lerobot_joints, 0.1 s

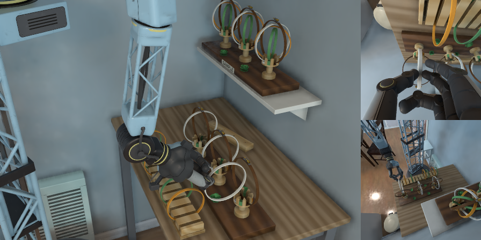R joints 78 76 -5 114 -57 -57 -94, 311 -526 220, 70 -24 -67, 35 94 3, 5, tips 0 -17 176, 30 18 178, 0 12 178, -30 -25 119. Torso joints 945. Base. Camera -366 -1114 949, 60 61 -51, 71 -70 0
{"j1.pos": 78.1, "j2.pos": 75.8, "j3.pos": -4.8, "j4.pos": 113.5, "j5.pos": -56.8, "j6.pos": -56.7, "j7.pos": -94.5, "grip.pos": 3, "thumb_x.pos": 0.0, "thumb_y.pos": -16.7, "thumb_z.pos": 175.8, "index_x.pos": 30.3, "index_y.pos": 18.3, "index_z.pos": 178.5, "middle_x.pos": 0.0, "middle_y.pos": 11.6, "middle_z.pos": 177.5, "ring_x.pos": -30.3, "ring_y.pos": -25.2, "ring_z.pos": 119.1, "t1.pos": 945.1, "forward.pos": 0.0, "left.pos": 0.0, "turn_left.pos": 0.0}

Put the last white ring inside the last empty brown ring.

{"j1.pos": 77.3, "j2.pos": 76.2, "j3.pos": -4.3, "j4.pos": 112.4, "j5.pos": -56.3, "j6.pos": -56.2, "j7.pos": -94.1, "grip.pos": 0, "thumb_x.pos": 0.0, "thumb_y.pos": -10.6, "thumb_z.pos": 173.8, "index_x.pos": 30.3, "index_y.pos": 18.3, "index_z.pos": 178.5, "middle_x.pos": 0.0, "middle_y.pos": 3.2, "middle_z.pos": 174.2, "ring_x.pos": -30.3, "ring_y.pos": -25.1, "ring_z.pos": 119.1, "t1.pos": 945.1, "forward.pos": 0.1, "left.pos": 0.0, "turn_left.pos": 0.0}
